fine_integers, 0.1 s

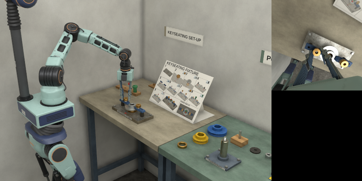R 506 -27 94, 0 1 -100, 63 -77 0, 31. Base. Camera -692 -1642 988, 57 72 -39, 78 -62 -1
50618,-2693,9425,-29539,-10535,-51,3077,0,0,0

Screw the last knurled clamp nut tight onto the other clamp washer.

50821,-2599,9425,-31278,-2944,45,1762,11,1,0
